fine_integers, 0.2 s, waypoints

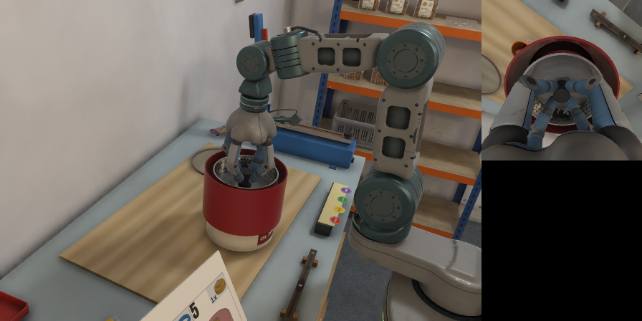R 532 -71 180, 1 0 -100, 29 96 0, 26, tips 0 -22 157, 23 0 157, 0 23 157, -23 0 157. Base. Camera 272 756 695, 28 -83 -49, -93 -36 9
53235,-7106,17970,4617,30984,-26,2616,0,-2245,15672,2255,0,15687,0,2271,15682,-2267,0,15709,0,0,0

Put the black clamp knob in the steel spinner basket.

53230,-7101,17876,12263,28925,-32,1091,0,-1538,15368,1055,-100,15108,0,1159,15179,-1048,-100,15124,3,0,-2
